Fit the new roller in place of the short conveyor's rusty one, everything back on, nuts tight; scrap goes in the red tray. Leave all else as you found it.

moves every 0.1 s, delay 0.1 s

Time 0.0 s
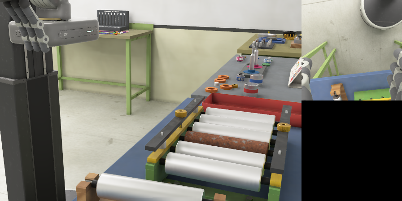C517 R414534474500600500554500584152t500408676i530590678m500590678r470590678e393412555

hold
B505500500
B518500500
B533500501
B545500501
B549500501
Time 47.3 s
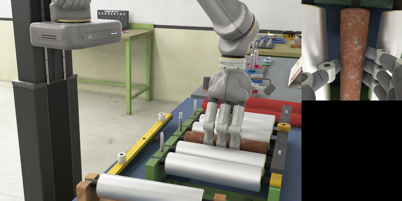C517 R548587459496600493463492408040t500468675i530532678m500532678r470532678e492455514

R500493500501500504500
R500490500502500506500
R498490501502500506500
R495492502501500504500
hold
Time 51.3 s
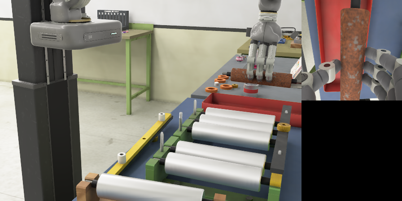C517 R598569561495600493460492409040t500468675i530532678m500532678r470532678e515448566

R501548502e515527500
R499543499e512524498
R498534498e510520498
R499523499t500528490i500482495e506514499
R499513499e504508500
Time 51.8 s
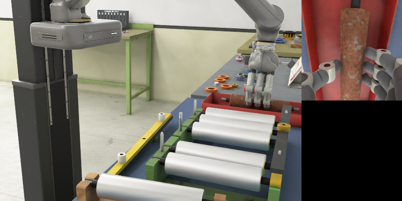C517 R598593562495600493460492409040t500468675i530532678m500532678r470532678e522463566

R499504500e502503500
Re500499499
hold
R500499499
R500501499t500523492i500486496m500486496r500487496
Rt500509498i500495499m500495499r500495499
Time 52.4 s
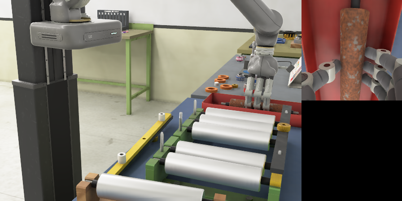C517 R598596562496600493460493409040t500468675i530531678m500531678r470531678e523465566

Rt500499500i500501500m500501500r500501500
R499501500t500498500i500502500m500502500r500502500
Rt500497500i500503500m500503500r500503500
Rt500497500i500504500m500504500r500504500
Rt500494500i500505500m500505500r500505500
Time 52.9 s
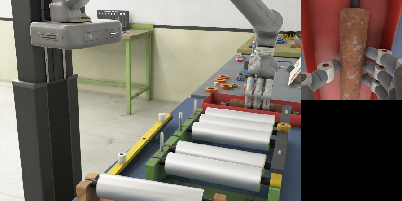C517 R598596562496600493460493409046t500465675i530534678m500534678r470534678e523465566

Rt500494500
Rt500494501
R500499500t500498501
hold
Rt500501500
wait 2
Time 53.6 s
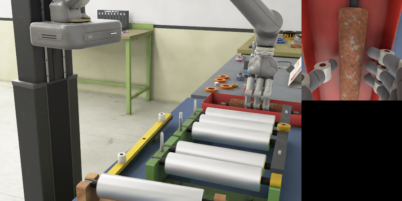C517 R598596562496600494460493409056t500459676i530538678m500538678r470538678e523465566

R500493500
R500484500
R500470500
R499459499
R498451497
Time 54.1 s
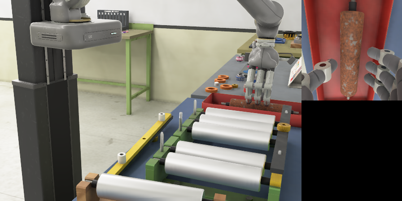C517 R598586562497600493460493408056t500459676i530538678m500538678r470538678e521460566

R495450493
R489457482
R483467469500499501500
R477481459e481479479
R474493455500499501500e483484476
